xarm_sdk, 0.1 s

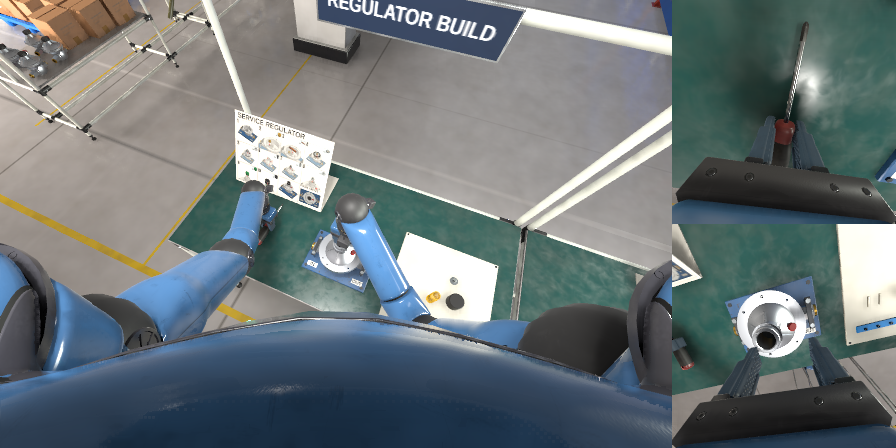R 397 -31 208, 3 -1 -100, -45 -89 -1, 67. L 547 281 22, -5 2 -100, -40 -92 0, 27. Base. Camera 95 2 942, 45 1 -89, 2 -100 0
right.set_servo_cartesian([397.5, -30.5, 207.7, -179.6, -1.9, -27.0])
right.set_gripper_position(607)
left.set_servo_cartesian([547.3, 280.7, 22.0, -179.9, 3.0, -23.6])
left.set_gripper_position(240)
base.move(0.0, 0.0, 0.0)

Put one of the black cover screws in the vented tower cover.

right.set_servo_cartesian([371.0, -59.5, 204.4, -179.2, -1.7, -39.7])
right.set_gripper_position(276)
left.set_servo_cartesian([544.3, 286.9, 66.3, -180.1, 2.9, -23.1])
left.set_gripper_position(0)
base.move(0.2, 0.1, 0.0)
